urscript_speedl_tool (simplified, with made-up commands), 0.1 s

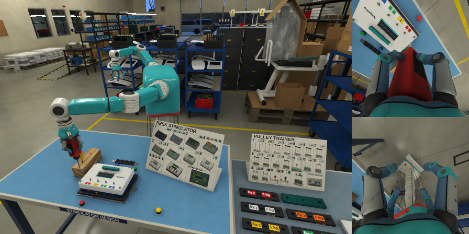R -536 478 1739, 1 100 0, 99 -1 15, 72, tips 0 -43 123, 43 0 123, 0 43 123, -43 0 123. L -496 537 749, 0 100 2, -17 2 -98, 35, tips 0 24 121, 24 0 122, 0 -25 122, -24 0 122. Base. Camera 800, -1 45 89, 100 2 0

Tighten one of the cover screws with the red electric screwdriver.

right: speedl(in_tool([0.000, 0.000, 0.000, 0.00, 0.00, 0.00]), a=5)
right: rq_move(110)
right: set_thumb([0.000, 0.000, 0.000])
right: set_index([0.000, 0.000, 0.000])
right: set_middle([0.000, 0.000, 0.000])
right: set_ring([0.000, 0.000, 0.000])
left: speedl(in_tool([-0.006, 0.060, 0.074, 0.00, 0.00, 0.00]), a=5)
left: rq_move(214)
left: set_thumb([0.000, 0.000, 0.000])
left: set_index([0.000, 0.000, 0.000])
left: set_middle([0.000, 0.000, 0.000])
left: set_ring([0.000, 0.000, 0.000])
set_base([0.000, 0.000, 0.00])
